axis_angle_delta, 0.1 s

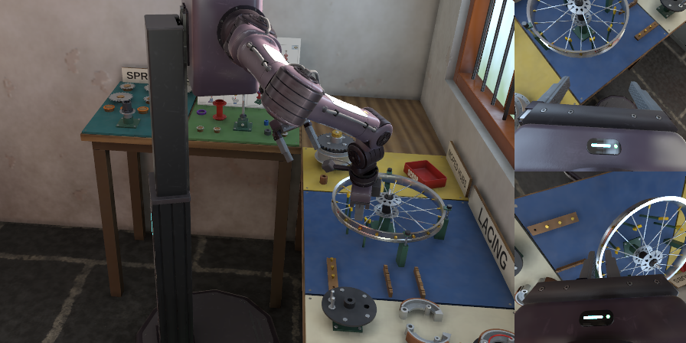R 349 -346 150, 14 20 -97, 42 88 24, 17. L 283 -49 176, 34 -56 -76, -86 -52 0, 110. Base. Camera -196 -1453 952, 21 84 -50, 98 -22 4

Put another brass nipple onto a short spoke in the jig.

right position: -1.0 -0.8 -0.2; rotation: 0.11 0.01 -0.99 18.1
left position: 0.0 0.0 0.0
base: 0.0 0.0 0.0
